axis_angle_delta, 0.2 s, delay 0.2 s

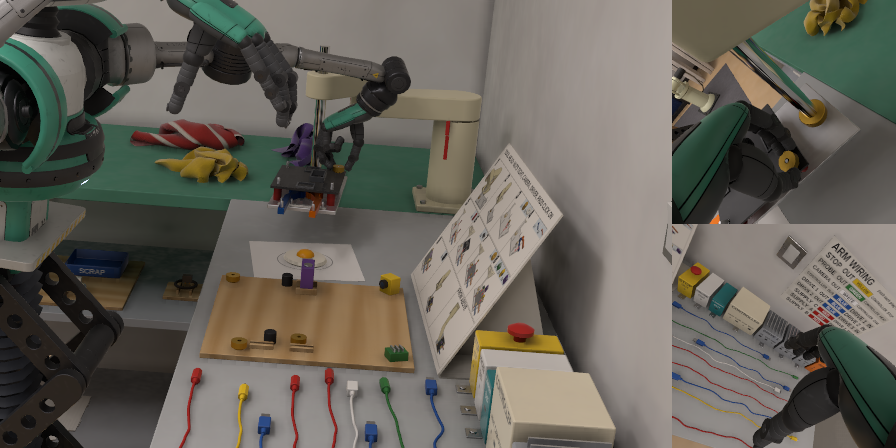R 394 -472 456, 0 0 -100, 100 0 0, 96, tips 15 -12 123, 21 106 124, 4 106 125, -13 107 122, -28 104 102. L 470 558 135, 1 0 -100, 97 -23 1, 21, tips 15 -28 124, 24 -64 125, 7 -64 126, -10 -41 66, -21 -39 60. Base. Camera 566 -1638 713, -4 95 -31, 99 7 8

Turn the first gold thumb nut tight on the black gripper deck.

right position: 0.0 0.0 0.0; thumb: 0.0 0.0 0.0; index: 0.0 0.0 0.0; middle: 0.0 0.0 0.0; ring: 0.0 0.0 0.0; little: 0.0 0.0 0.0
left position: 0.0 0.1 -0.1; rotation: 0.02 -0.01 -1.00 19.2; gripper: 0.1; thumb: 0.2 -1.6 -0.5; index: -0.1 0.8 -0.3; middle: -0.1 0.9 -0.4; ring: 0.0 0.0 -0.3; little: 0.0 0.0 -0.3
base: 0.0 0.0 0.0
